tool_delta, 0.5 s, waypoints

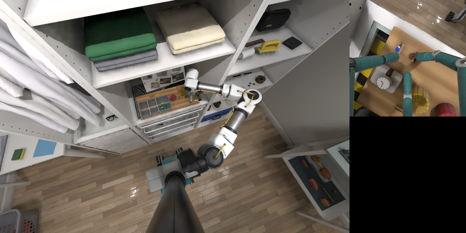R 155 893 555, 16 99 4, -94 16 -30, 34, tips 0 -24 199, 20 11 199, -21 11 199. Base. Camera 1028, 0 92 39, 100 0 0

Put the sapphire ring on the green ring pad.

R502461524498499500501t500500500i500500500m499500500 B500500500
